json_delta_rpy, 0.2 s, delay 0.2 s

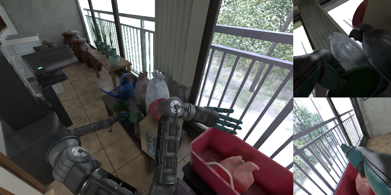R 553 -538 598, 87 0 -50, 0 -100 0, 28, tips 55 104 75, 27 143 97, 4 150 106, -18 145 97. L 550 109 123, 84 -33 -44, -39 21 -90, 0, tips 16 -40 123, 23 -53 125, 4 -53 124, -13 -52 122. Base. Camera 72 -625 1002, 55 57 -61, 69 -72 -4

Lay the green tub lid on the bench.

{"left": {"position": {"x": 0.0, "y": -0.1, "z": -16.2}, "rotation": {"roll": 0.3, "pitch": 1.5, "yaw": 0.5}}}
